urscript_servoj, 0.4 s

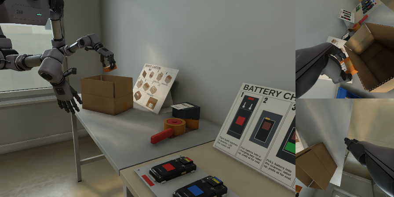R joints 17 2 82 48 -108 77, 442 -109 191, -36 92 -14, 13 -10 -99, 30, tips 56 104 74, 30 143 97, 5 154 102, -20 144 97, -44 122 85. L joints -24 20 134 7 -66 1, 366 330 257, 13 15 -98, -98 18 -10, 45, tips 15 -16 124, 23 -76 126, 5 -76 126, -12 -42 56, -28 -39 51. Torso joints 646. Base. Camera 1167 -918 434, -36 89 -26, 93 38 1
servoj([0.2952, 0.0412, 1.4277, 0.8357, -1.8934, 1.3416]) # right
rq_move(177) # right
set_thumb([0.056, 0.104, 0.074]) # right
set_index([0.030, 0.143, 0.097]) # right
set_middle([0.005, 0.154, 0.102]) # right
set_ring([-0.020, 0.144, 0.097]) # right
set_little([-0.044, 0.122, 0.085]) # right
servoj([-0.4202, 0.3426, 2.3461, 0.1262, -1.1522, 0.0252]) # left
rq_move(135) # left
set_thumb([0.015, -0.016, 0.124]) # left
set_index([0.023, -0.076, 0.126]) # left
set_middle([0.005, -0.076, 0.126]) # left
set_ring([-0.012, -0.042, 0.056]) # left
set_little([-0.028, -0.039, 0.051]) # left
set_torso([0.646])
set_base([0.000, 0.000, 0.0000])

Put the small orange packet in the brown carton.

servoj([0.2950, 0.0391, 1.4275, 0.8344, -1.8926, 1.3418]) # right
set_index([0.030, 0.143, 0.096]) # right
servoj([-0.2976, 0.0068, 2.2106, 0.1026, -1.2148, -0.1375]) # left
rq_move(174) # left
set_thumb([0.016, -0.033, 0.121]) # left
set_index([0.022, -0.067, 0.124]) # left
set_middle([0.005, -0.067, 0.123]) # left
set_ring([-0.011, -0.042, 0.057]) # left
set_little([-0.027, -0.039, 0.051]) # left
set_base([0.000, 0.000, -0.0001])
